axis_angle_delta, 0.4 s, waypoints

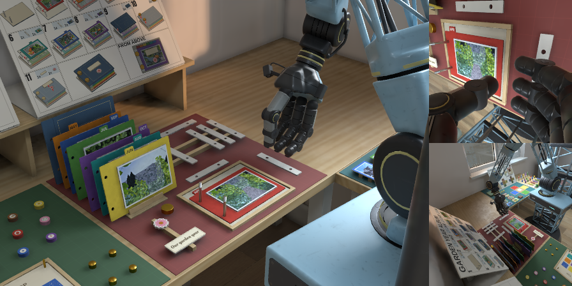R 494 -96 77, -6 57 -82, 9 -82 -57, 18, tips 0 -15 174, 30 26 178, 0 26 178, -30 26 178. Camera -335 735 747, 68 -54 -50, -62 -78 0

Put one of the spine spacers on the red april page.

position: -0.9 -2.3 -1.8; rotation: -0.99 -0.10 0.00 27.4; gripper: 1.9; thumb: 0.0 -0.5 0.2; index: 0.0 -0.4 0.0; middle: 0.0 -0.4 0.0; ring: 0.0 -0.4 0.0
